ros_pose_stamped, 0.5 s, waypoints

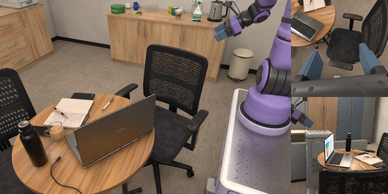R 485 -362 437, 80 10 -59, 15 -99 5, 76. Camera 405 724 805, 32 -75 -58, -92 -39 0
pose: {position: {x: 0.4852, y: -0.3625, z: 0.4368}, orientation: {x: -0.888, y: -0.080, z: -0.453, w: 0.013}}
gripper: {position: 0.0760}

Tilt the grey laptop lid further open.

pose: {position: {x: 0.5930, y: -0.3293, z: 0.4167}, orientation: {x: -0.912, y: -0.048, z: -0.408, w: -0.016}}
gripper: {position: 0.0680}
